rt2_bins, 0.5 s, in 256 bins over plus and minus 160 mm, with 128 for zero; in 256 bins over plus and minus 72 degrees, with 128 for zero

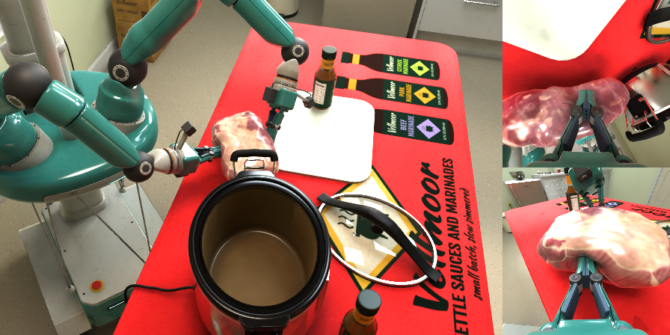R 405 292 90, -8 94 -32, 100 8 -1, 0. L 437 430 101, 34 -52 -78, 91 -4 42, 0. Camera 1233 -159 970, -59 40 -70, 53 85 3

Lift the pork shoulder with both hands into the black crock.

0 120 126 167 128 128 128 254 120 127 167 128 128 128 255
